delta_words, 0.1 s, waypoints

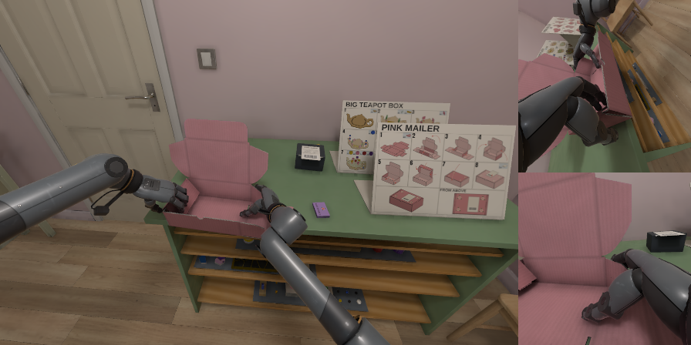R -31 498 539, -64 66 39, 28 -27 92, 78, tips 27 0 124, 28 96 124, 6 93 125, -16 88 121. L -277 467 482, -4 94 34, -99 0 -13, 49, tips 17 -14 124, 26 -79 125, 6 -79 125, -15 -79 121. Base. Camera 1322, 0 57 82, 100 0 0

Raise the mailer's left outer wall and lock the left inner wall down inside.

R right 2 down 11 away 3 tipright 1 open 1t490498499i500497500m500500500r500501500 L down 3 away 5 tipnear 4 cw 3 close 1t500500500i500500499m500500499r500501500 B500500500
